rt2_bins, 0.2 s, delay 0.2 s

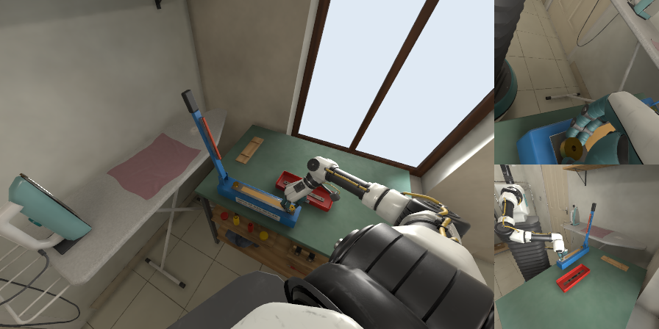R 302 -430 97, 0 0 -100, 30 95 0, 20, tips 14 30 124, 24 64 125, 6 64 125, -10 41 59, -21 40 53. Base. Head -33 46. Camera 58 -50 793, 58 -37 -72, -54 -84 0

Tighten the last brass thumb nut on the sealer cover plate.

0 128 127 128 128 127 83 242 128 128 128 128 128 128 128 128 128 128 128 128 128 128 128 128 128 128 128 128
